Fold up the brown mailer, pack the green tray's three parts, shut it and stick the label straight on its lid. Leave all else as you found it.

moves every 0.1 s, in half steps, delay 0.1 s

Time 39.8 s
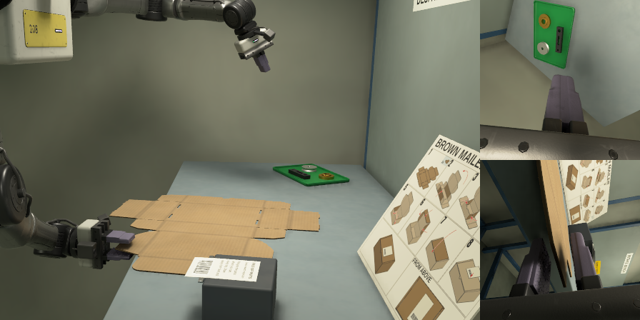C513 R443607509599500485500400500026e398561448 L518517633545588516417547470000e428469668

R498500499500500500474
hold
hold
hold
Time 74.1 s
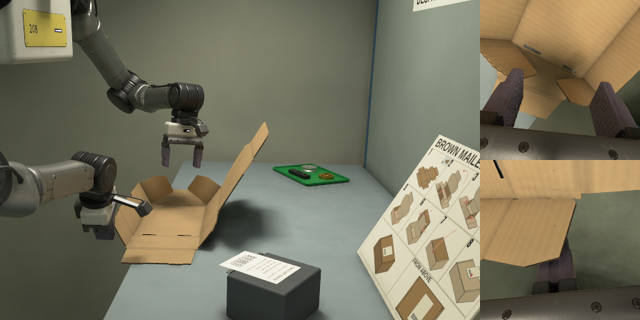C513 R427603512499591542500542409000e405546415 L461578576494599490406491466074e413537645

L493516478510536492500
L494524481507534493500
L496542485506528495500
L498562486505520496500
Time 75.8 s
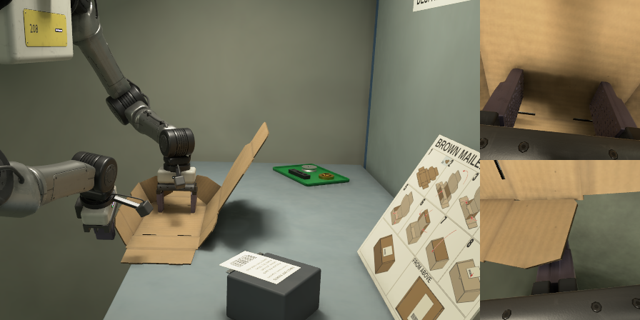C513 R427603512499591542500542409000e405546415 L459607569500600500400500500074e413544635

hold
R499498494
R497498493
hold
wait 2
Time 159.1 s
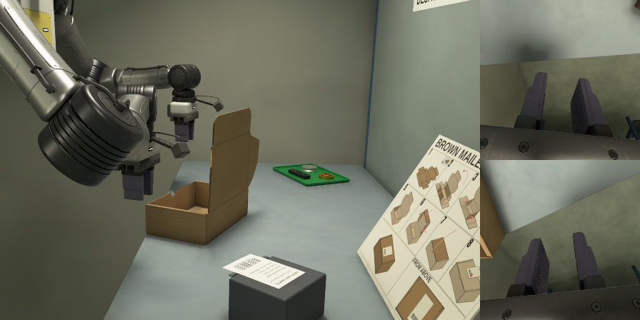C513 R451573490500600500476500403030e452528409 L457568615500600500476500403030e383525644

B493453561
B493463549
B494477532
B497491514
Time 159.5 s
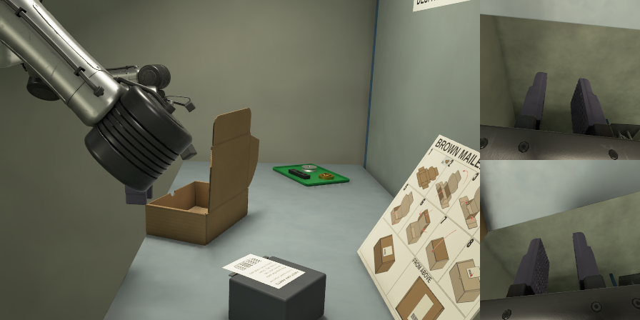C513 R452573484500600500492500400030e468528404 L438568608500600500492500400030e359525623

hold
hold
hold
hold
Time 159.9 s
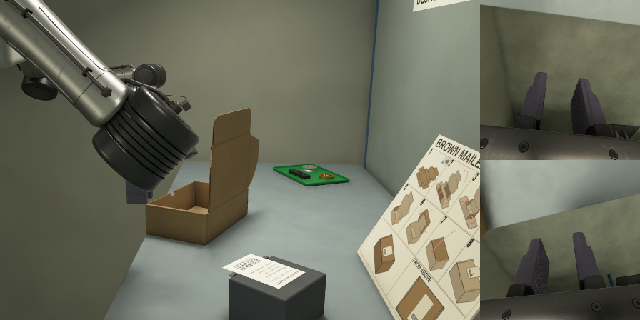C513 R452573484500600500493500400030e470528404 L436568608500600500493500400030e355525621

hold
hold
R536500476502498501470
R572502450502498504500
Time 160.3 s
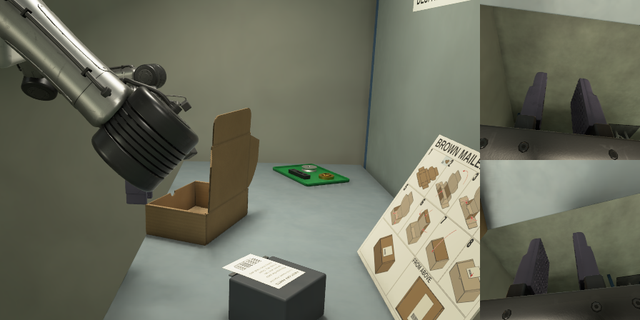C513 R452573484500600500493500400030e470528405 L436568608500600500493500400030e356525621

R595502434502498504500
R591502436502498504500
R588502440503498502500
R590504438503498502500
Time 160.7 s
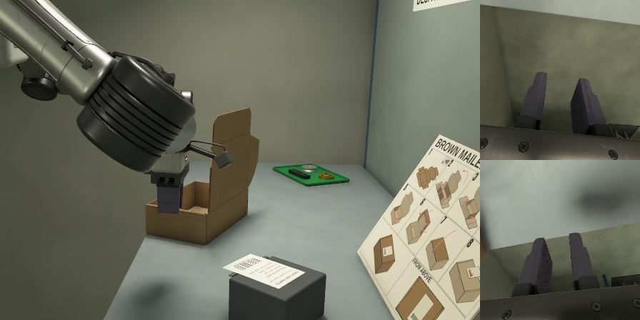C513 R470573471497600502495502400018e470518391 L436568608500600500493500400030e355525621

R592502438503496502500
R591502439502496504500
R590502441504498505500
R593502443503498502500
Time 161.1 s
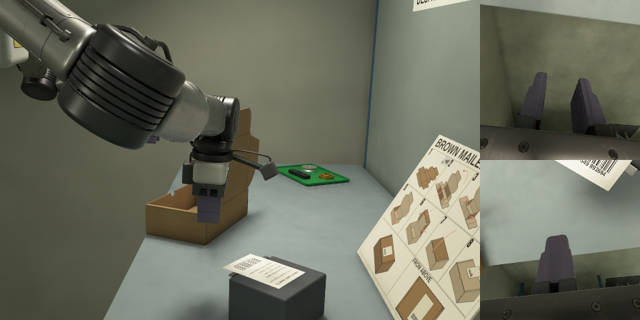C513 R489574458494600504497504400000e469510381 L436568608500600500493500400030e355525621

R595502447503498502500
R596502453503498502500
R597502455502498504500
R599504457502496504500
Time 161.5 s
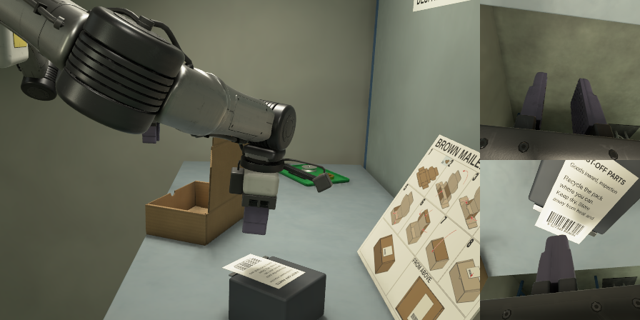C513 R509574448492599507498507400000e469506378 L436568608500600500493500400030e355525621

R600502458503496502500
R600502458503498502500
R599508457
R593518460
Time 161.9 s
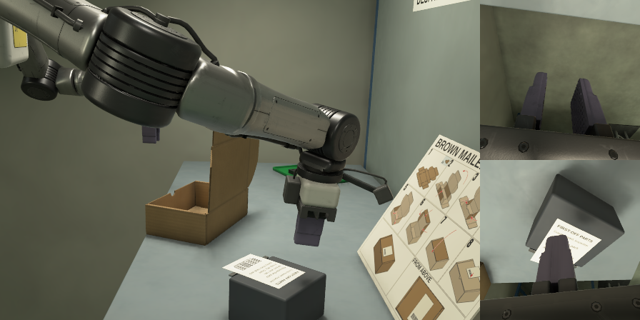C513 R529575438488599509500509400000e473505384 L436568608500600500493500400030e355525621

R571548472
R543578484
R516596494
R500594500
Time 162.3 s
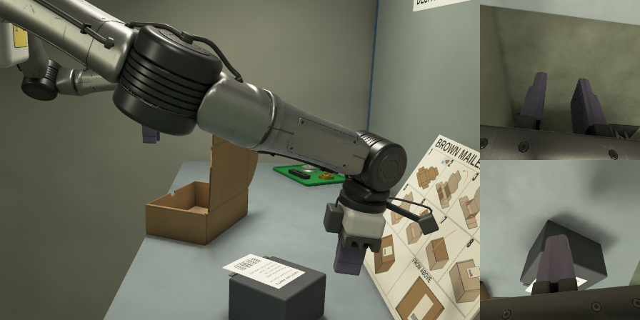C513 R542586433488599509500509400000e478509395 L436568608500600500493500400030e355525621

R495580504
R494562505
R488536511
R479512517
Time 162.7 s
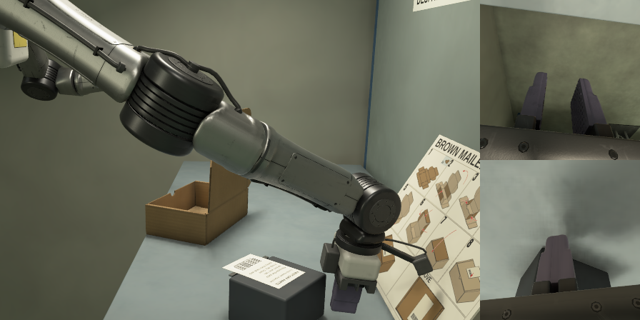C513 R541601433489599509500509400000e478517405 L436568608500600500493500400030e356525621

R473500518
R472500519
R471502521
R462502527
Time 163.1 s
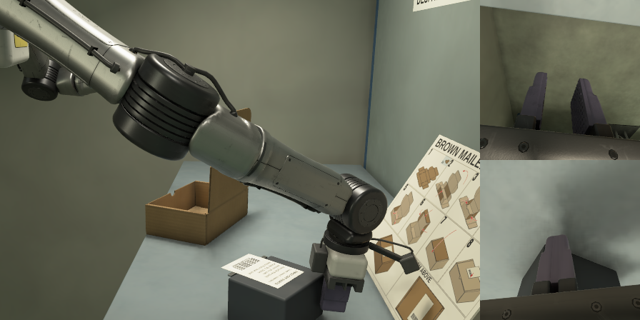C513 R538601437490599508500508400000e477518402 L437568608500600500493500400030e355525621

R461502524
R462502523
R465502522
R465502522
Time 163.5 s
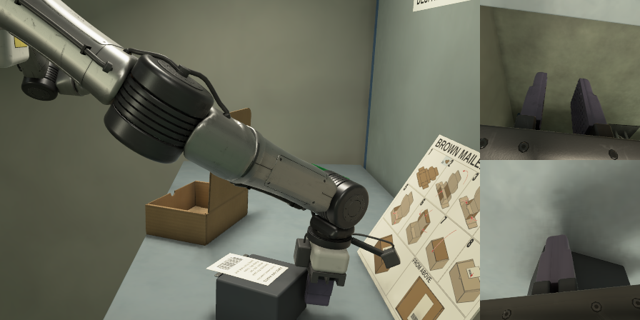C513 R532601441490599508499508400000e475518399 L436568608500600500493500400030e355525621

R474504513
hold
hold
hold
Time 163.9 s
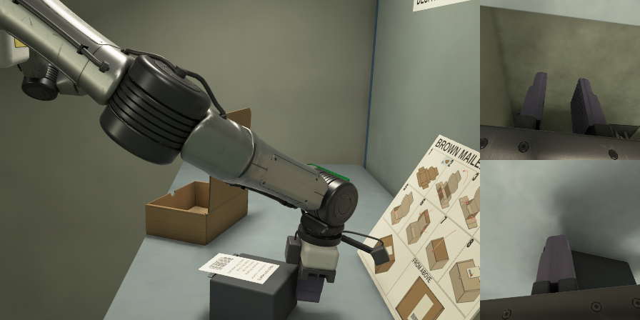C513 R529601443490599509499509400000e474518397 L436568608500600500493500400030e355525621

R481504509
R474504513
R466504518
R466504518
R469504517
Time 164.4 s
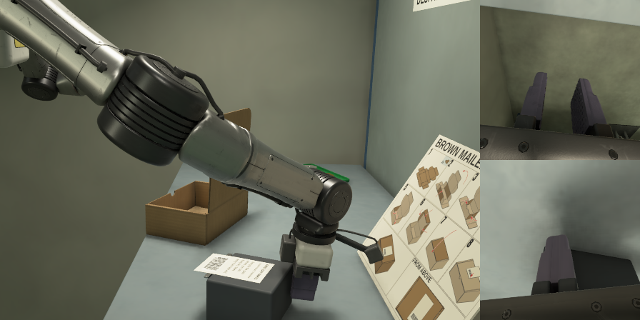C513 R526601445490599509499509400000e474518396 L436568608500600500493500400030e355525621

R470504515
R469504517
R472500515
R498482510
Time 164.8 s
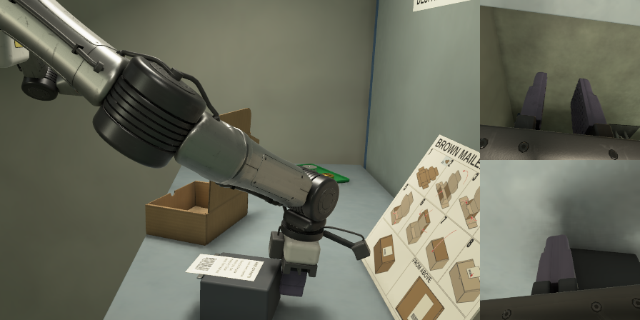C513 R522601448490599509499509400000e473518395 L436568608500600500493500400030e355525621

R523460506
R528438502
R517428500
R503426500
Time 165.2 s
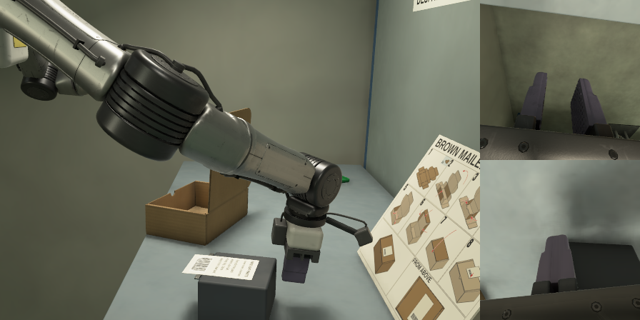C513 R524594450489599509500509400000e475515395 L436568608500600500493500400030e355525621

R500426500
R500426500
R500428500
R500456500
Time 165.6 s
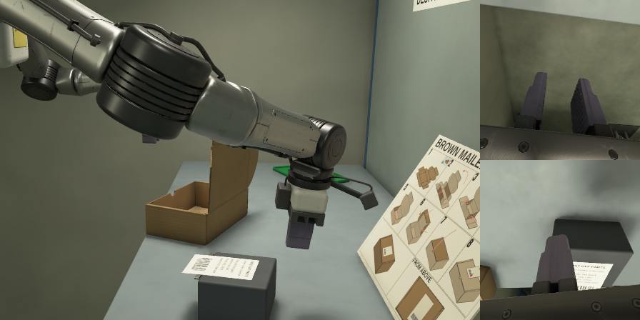C513 R525579450489599509500509400000e476508390 L436568608500600500493500400030e355525621

R500484500
hold
hold
hold
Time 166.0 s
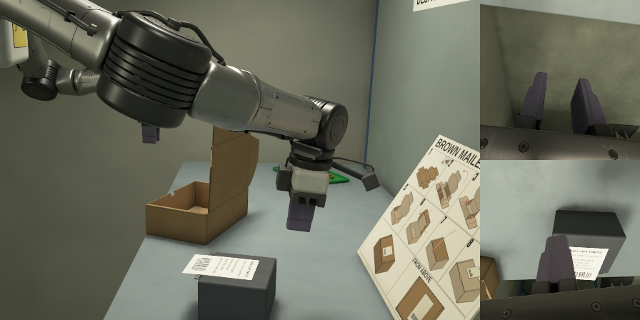C513 R525573450489599509500509400000e476506388 L436568608500600500493500400030e355525621

hold
R502500501
R503500500
hold
hold
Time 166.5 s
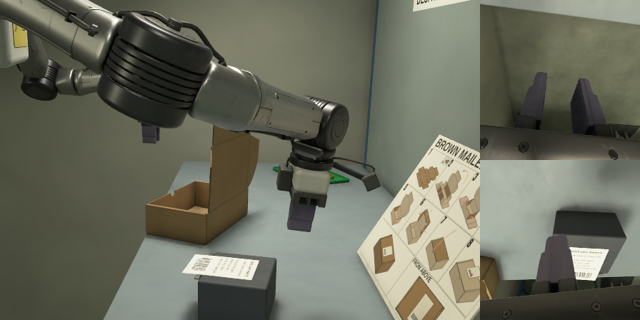C513 R525573450489599509500509400000e476506388 L436568608500600500493500400030e355525621

hold
B501502498
B502506491
B503512481
B505519471
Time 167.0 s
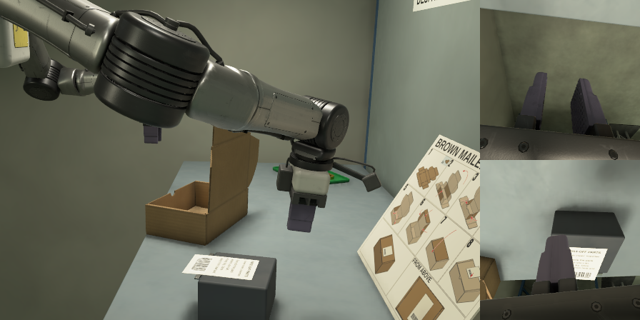C513 R524573449489599509498509400000e475506388 L438568608500600500491500400030e357525622

B508526461
B509532452
B509539444
B508545437
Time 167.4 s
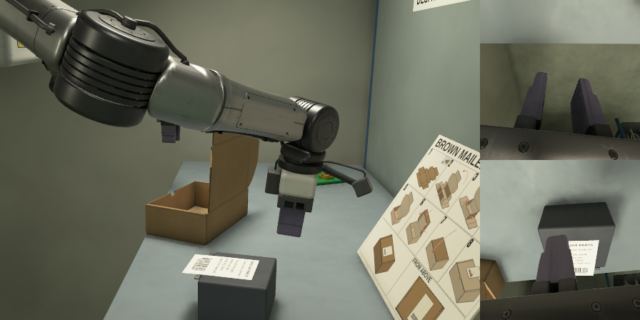C513 R519573443490599510487509401000e464506389 L452568612500600500480500402030e371525633

B507551430
R500500503 B506556425
B503560421
B499564418
